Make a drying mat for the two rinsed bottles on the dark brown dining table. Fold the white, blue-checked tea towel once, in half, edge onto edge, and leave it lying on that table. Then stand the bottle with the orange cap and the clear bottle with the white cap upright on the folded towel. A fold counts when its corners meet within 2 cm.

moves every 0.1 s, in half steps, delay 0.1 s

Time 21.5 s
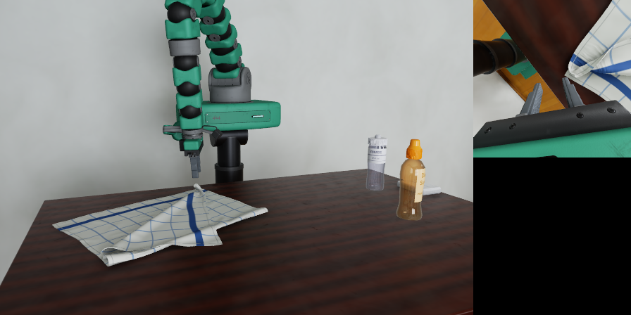C512 R465579555504599514495514401040e460455538

R512440425497476499500
R515456407497474499500
R520476398496472500500
R518494390495474498500
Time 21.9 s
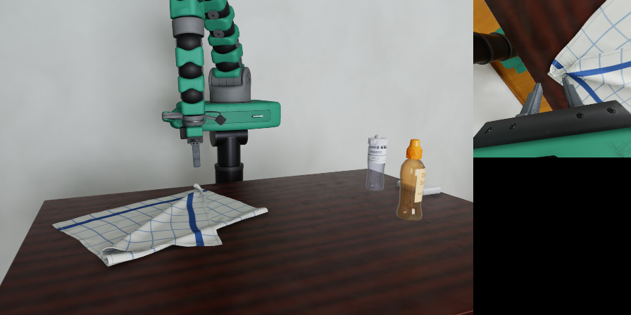C512 R468568541502599512512512401040e464443538

R520502394496476500500e508520457
R518506390496476500500e510524457
R518508388496476500500e515526454
R518508394495476498500
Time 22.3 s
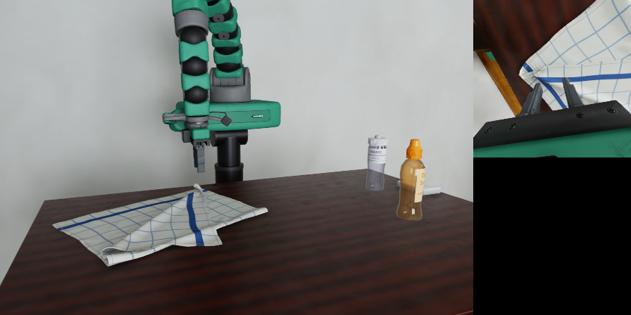C512 R471568518501600510530509405040e467445529

R519506392495476498500
R520506389494476501500
R520508389494476501500
R522506388494474501500
